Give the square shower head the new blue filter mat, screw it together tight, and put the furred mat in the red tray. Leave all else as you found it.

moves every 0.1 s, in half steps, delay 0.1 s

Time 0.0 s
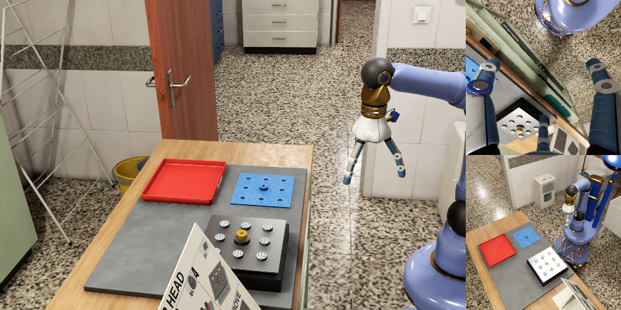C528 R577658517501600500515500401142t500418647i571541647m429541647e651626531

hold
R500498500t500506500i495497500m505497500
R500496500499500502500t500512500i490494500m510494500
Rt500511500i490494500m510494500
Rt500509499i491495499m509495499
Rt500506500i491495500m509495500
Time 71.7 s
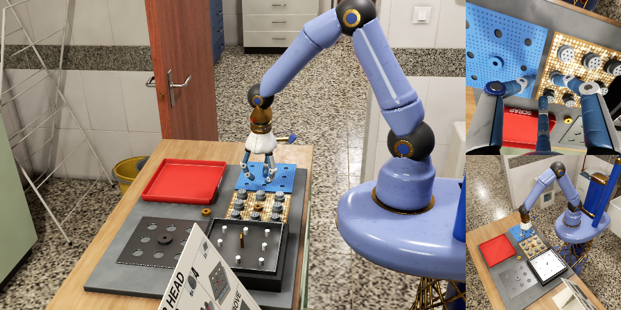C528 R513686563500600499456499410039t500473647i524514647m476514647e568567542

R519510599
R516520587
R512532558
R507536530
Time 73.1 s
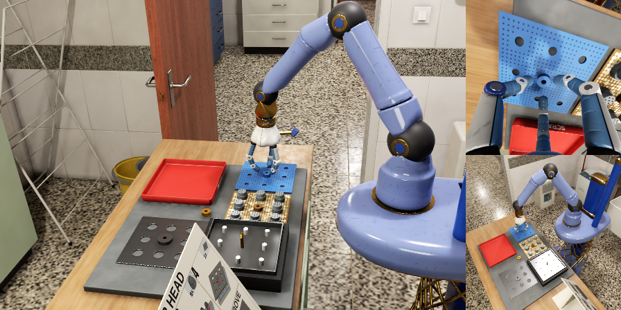C528 R517693585500600500456500410039t500473647i524514647m476514647e567573555

R502524499t500505500
R500518500t500505500i495497500m506497499
R501510502t500505500i495497500m506497499
Rt500505500i495497500m505497500
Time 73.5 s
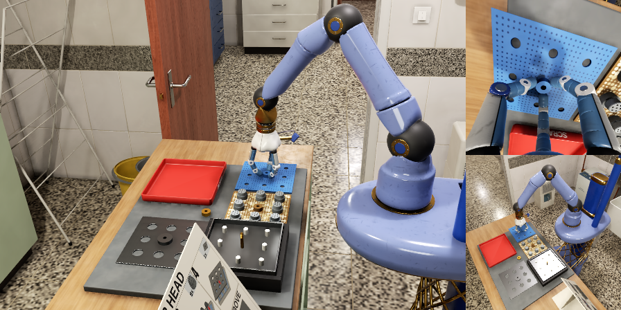C528 R517698585500600500455500411025t500480647i518511647m483510647e564575556

R500500500t500505500i499499500m500499500
Rt500503499i495497498m504497498
Rt500506497i491494495m509495495
Rt500508495i487492493m512493493
Rt500505497i491495496m508495496
R500496500
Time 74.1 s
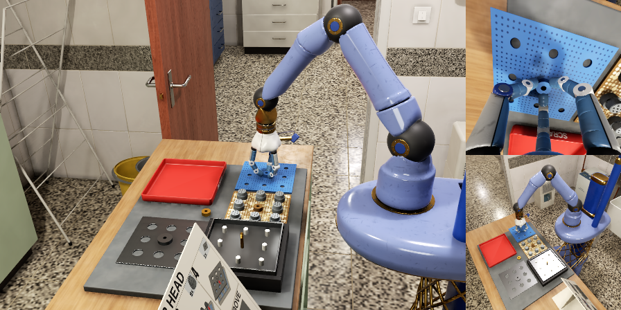C528 R517698585500600500455500411020t500482646i516510647m485509646e564575557

R500480500m507496497
R500458500
R500434500
R501420497t500507497i491495496m509496496
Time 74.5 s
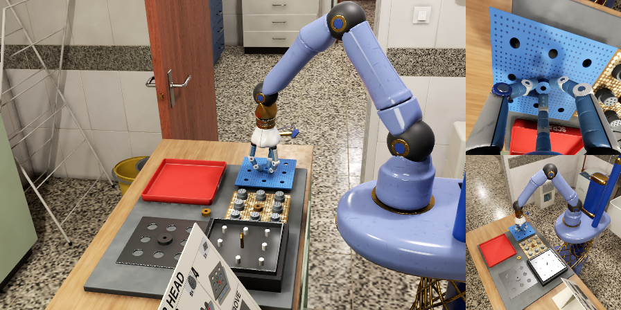C528 R517692585500600500455501411021t500482646i516510647m485509646e566573555

R498418486i490494495m510495495
R494426472t500508496i489494494m511494494
R487450447
R481474423
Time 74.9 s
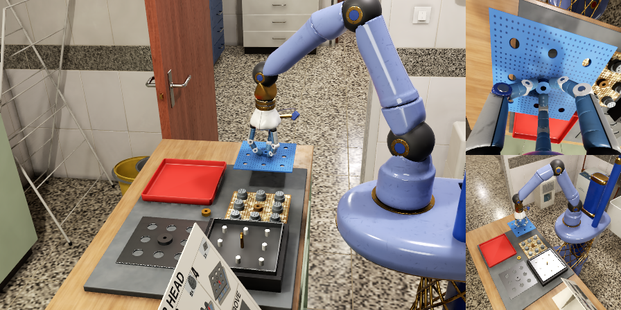C528 R516676581500600501455501411020t500482646i516509647m485509646e573567548

R477488403498500501500
R475494393
R475498389
R473500385
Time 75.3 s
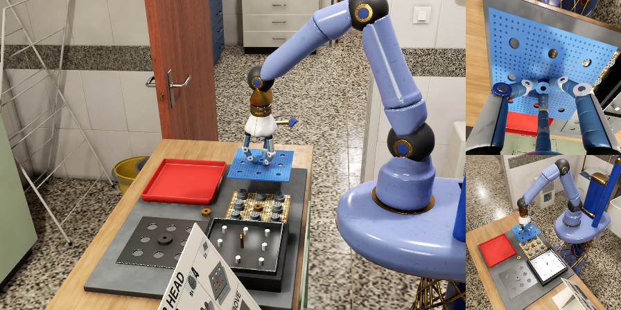C528 R512674560500600501455500411020t500482646i516509646m485508646e574564539

R474498382497498499500
R474498381
R474498382
R473498383
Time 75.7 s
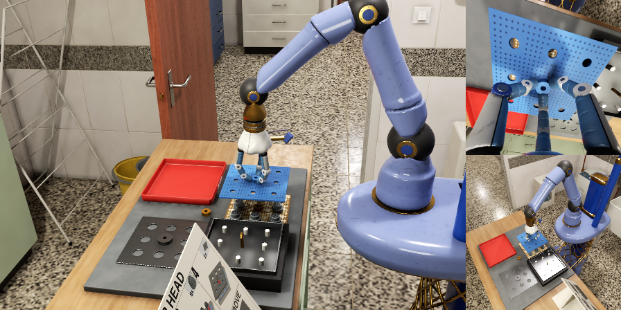C528 R506674535500600500456500410020t500482646i516509646m485508646e572563532

R473496383
R473498385
R475498384
R476498386
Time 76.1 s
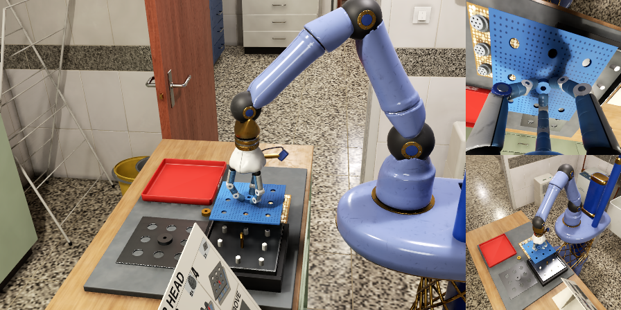C528 R501674511500600501456501410020t500482646i516509646m485508646e567564526

R478498400
R483502422
R488510444
R492518462
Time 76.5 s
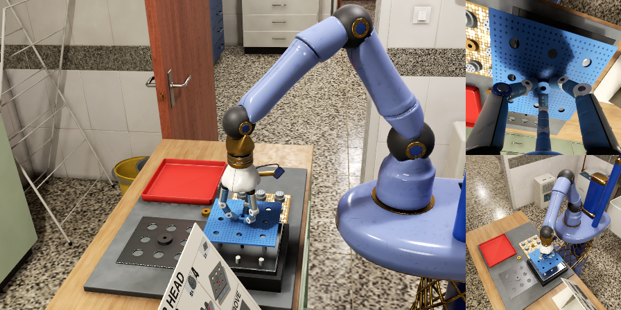C528 R497674492500600501456501410020t500482646i516509646m485508646e560568519

R496514480
hold
R501498502
hold
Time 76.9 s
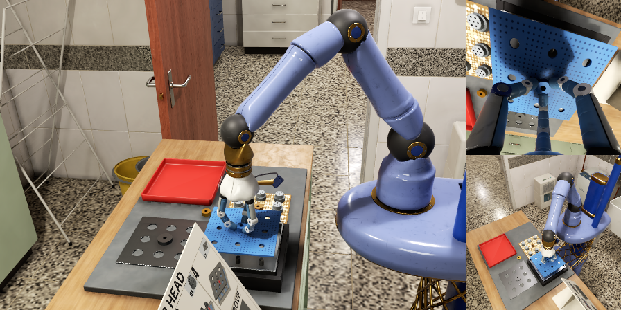C528 R496677488500600500456500410020t500482646i516509646m485508646e557569517

hold
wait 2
R500500500
R500504500
R500512500t500508497i490493495
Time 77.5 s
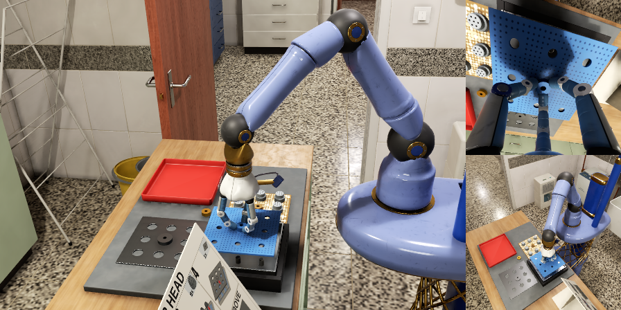C528 R496677488500600500456500410020t500482646i516509646m485508646e558569517

R500518500
R500520500
R500522500
R500522500
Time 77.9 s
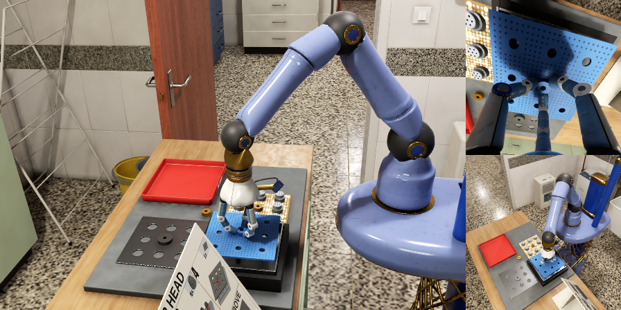C528 R496681488500600500456500410020t500481646i517509646m485508646e556570517

R500520500
R500512500
hold
hold
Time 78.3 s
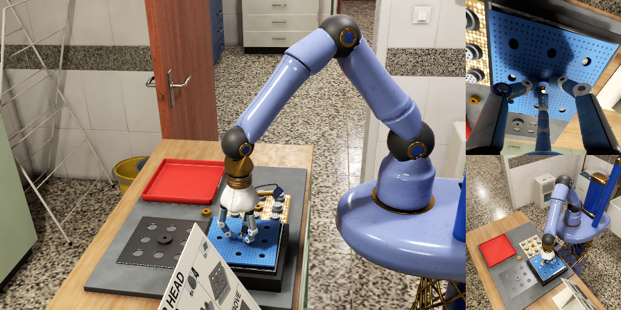C528 R496684488500600500456500410020t500481646i517509646m485508646e554572517

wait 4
R500500500500504500500
R500502500500506500500
R500510500
R500518500t500509496i489495495m510494495
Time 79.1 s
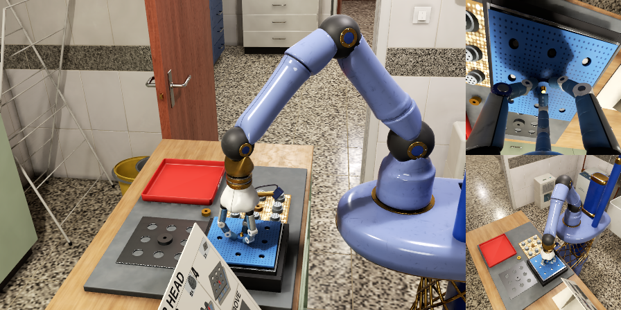C528 R496685488500600500454500411020t500481646i517509646m485508646e553572517

R500522500
R500520500
R500512500
R500504500
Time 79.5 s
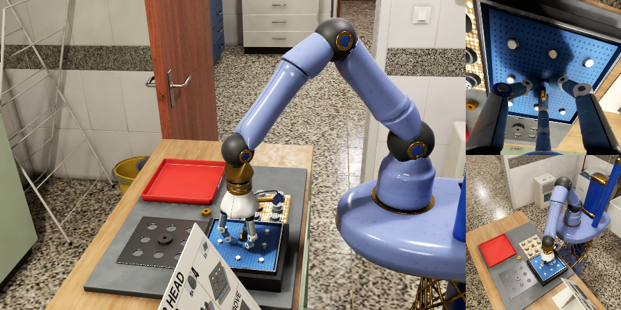C528 R496689488500600500454500411020t500482646i516509646m485508646e551574516

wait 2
Rt500504499i495497498m505497498
Rt500500501i499500500m501500500
Rt500499500i501500500m499500500
R500496500t500498500i501501500m499501500
R500480500t500498499i502501499m498501499
R501460502t500497499i502501499m498501499
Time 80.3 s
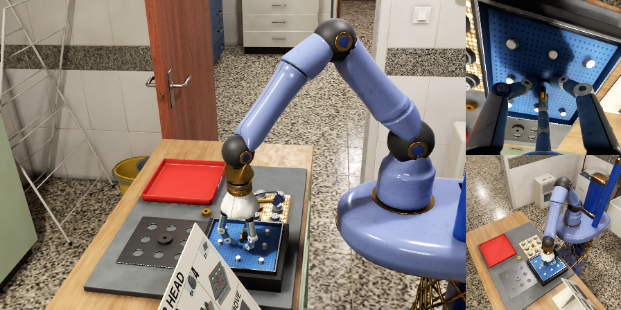C528 R496689488500600500454500411024t500480647i518510647m484509647e551574516

R506444508t500493500i506504500m493504500
R511442515
R523462533m494503501
R535486550i502501500
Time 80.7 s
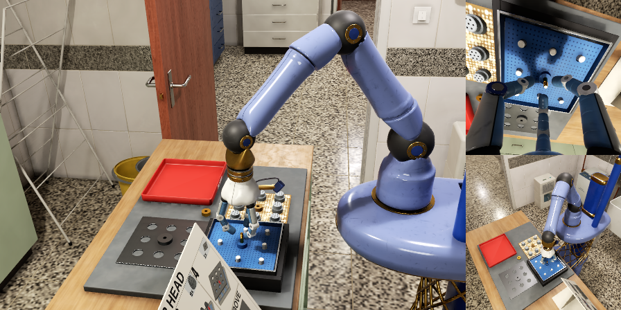C528 R497679490500600500454500411035t500474646i522513646m479512646e557569518

R548504570500498500500
R558510586
R563510593
R562514591501498497500
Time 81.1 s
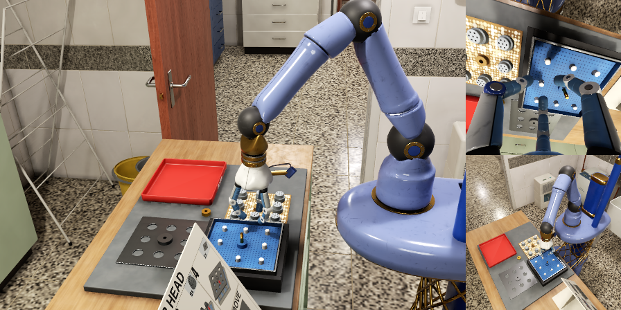C528 R506678503499600500454499411039t500472647i524514646m476514647e567564522

R554528579
R544542566502498499500
R528548540
R511546515
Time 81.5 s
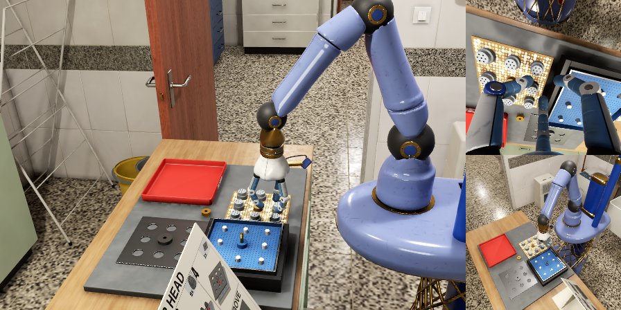C528 R518684520500600500456499410039t500472647i524514646m476514647e573562527

R501528502
hold
hold
hold
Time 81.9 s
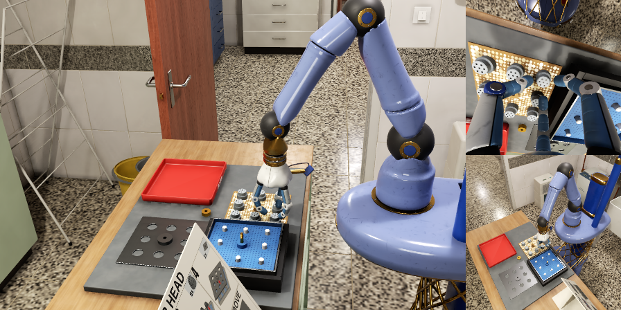C528 R519690522500600500456500410040t500472647i524514646m476514647e569564528

hold
R500500500
hold
R500502500
hold
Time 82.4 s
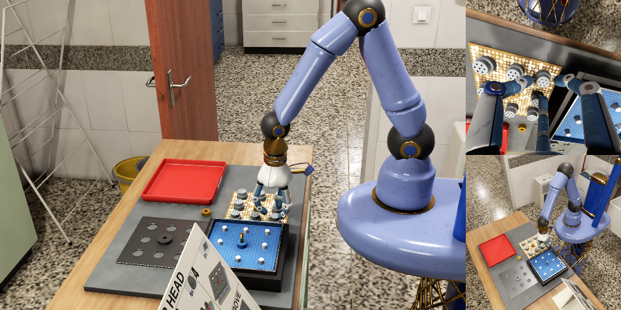C528 R519690522500600500456500410040t500472647i524514646m476514647e569564528

hold
hold
R500510500t500505500i496498500m505498500
R501520502
R501522502t500505500i496498500m505498500
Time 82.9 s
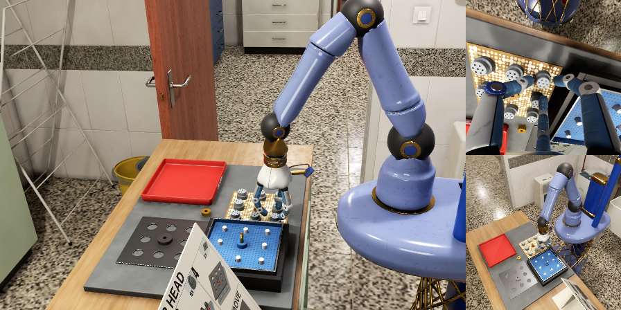C528 R519692522500600500456500410036t500475647i523513647m478513647e568564528

R501518502t500505500i496497500m505497500
R502510499t500505500i496497500m505497500
R502504499t500505500i496497500m505497500
Rt500505500i496498500m505497500
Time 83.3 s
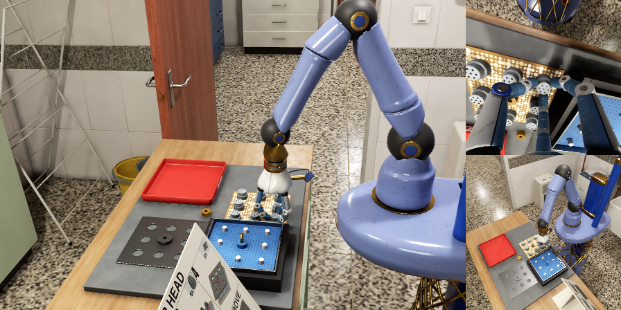C528 R519695522500600500456500410023t500481647i518510647m483510647e565565529

Rt500503500i495498500m501499500
Rt500503498i496498498m505497497
Rt500506497i492495496m509495495
Rt500507496i491494494m511494494
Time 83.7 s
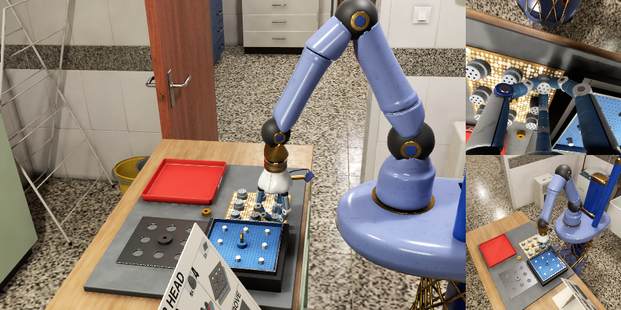C528 R519695522500600500456500410020t500483647i516510647m485509647e565565529

R500496500t500506497i493496496m508495496
R500476500
R500454500t500505498
R499432494
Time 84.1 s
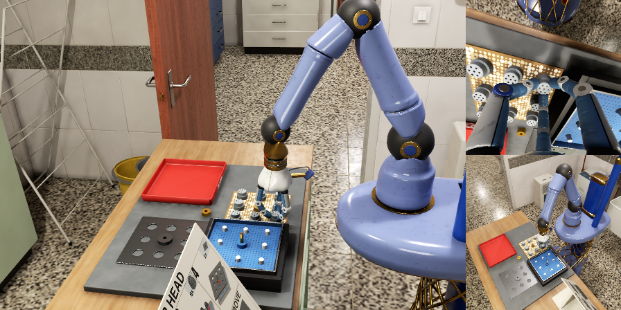C528 R519692522500600500456500410019t500483646i516509646m485509646e567565528

R496422482t500506498i491495496m509495496
R488438453t500507497i490495495m510495495
R479462422t500508496i489494494m511494494
R472482397
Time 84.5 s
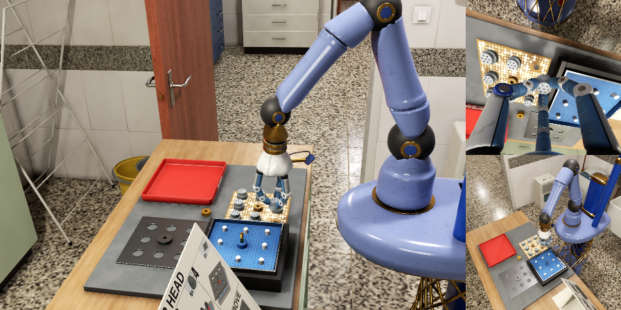C528 R518679516499600501456500410019t500483646i516509646m486509646e577560525

R471492384i489494495
R470498378497500499500m510494495
R469498376
R472498388
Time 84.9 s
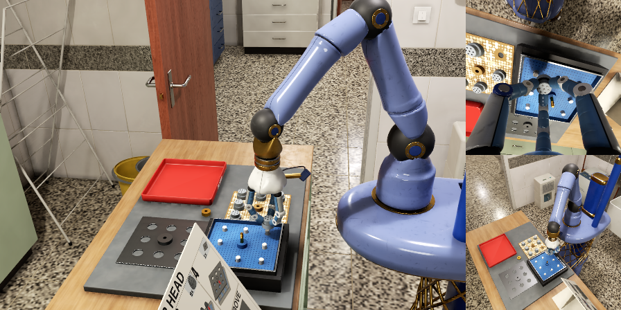C528 R512677491500600501456501410019t500483646i516509646m486508646e570563519

R478500405
R484508433
R490516457
R495512478
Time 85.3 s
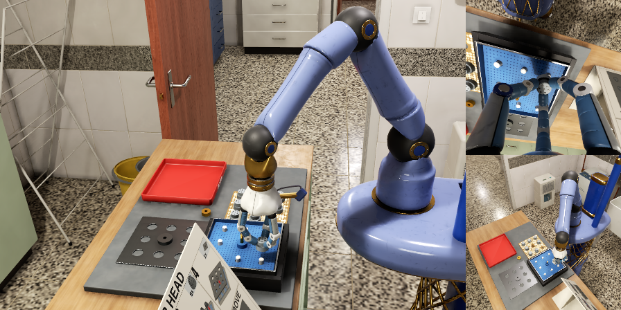C528 R507678473500600501456501410019t500483646i516509646m486508646e561567513

hold
R500500500
hold
hold
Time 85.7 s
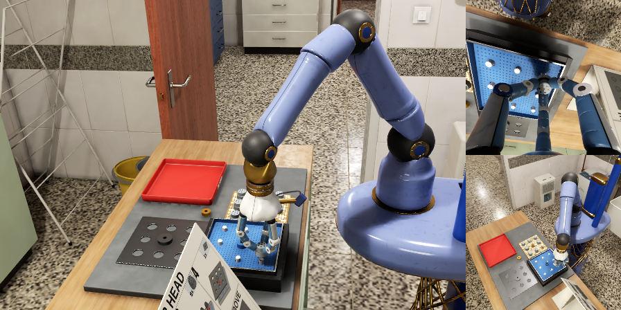C528 R507679472500600500456500410019t500483646i516509646m486508646e560568511

hold
R499512503
R500524504
R501526502
R501522502
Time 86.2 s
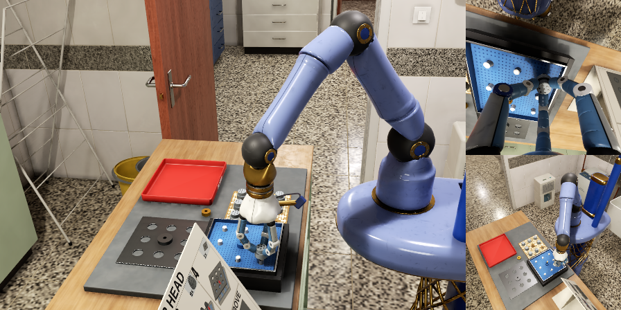C528 R507682472500600500456500410019t500483646i516509646m486508646e558569511

R500520500
R500520500
R500512500
hold
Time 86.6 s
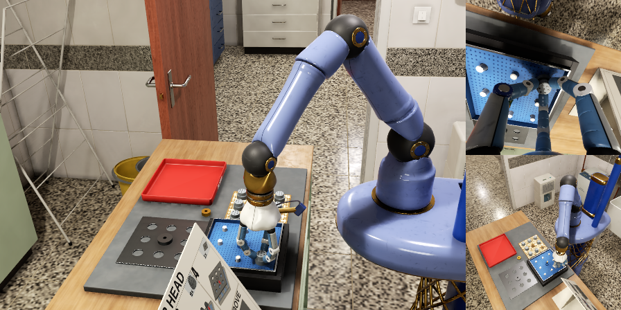C528 R507686472500600500456500410019t500483646i516509646m486508646e556571510

hold
Rt500504499i494497498m505497498
R501498502t500499500i500499500m501500500
Ri501500500m499500500
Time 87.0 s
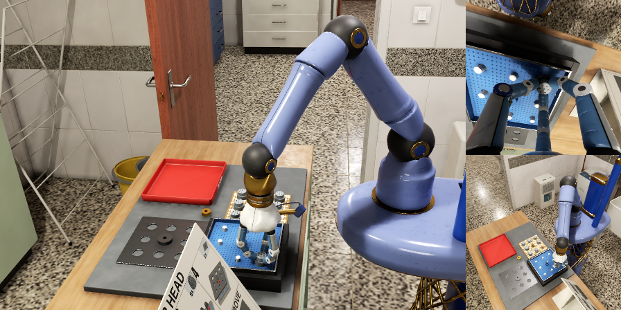C528 R507687472500600500456500410019t500483646i516509646m486509646e556571510

R500494500t500498500i501501500m499501500
R500478500i502501499m498501499
R502462505t500497500i502501500m498501500
R507462525t500492500i507504500m492504500
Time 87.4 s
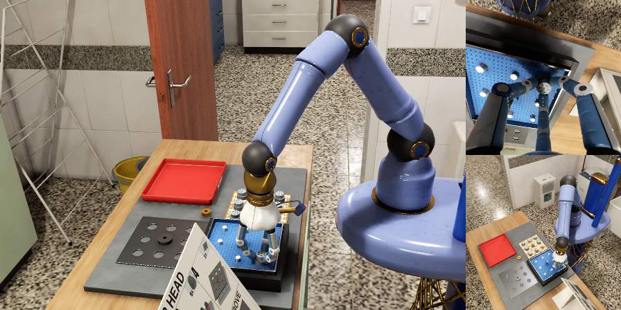C528 R507685472500600500456500410023t500481646i518510647m484510647e557570511

R512472552i505503500
R517486578t500494500i504503500
R522498595
R527504611
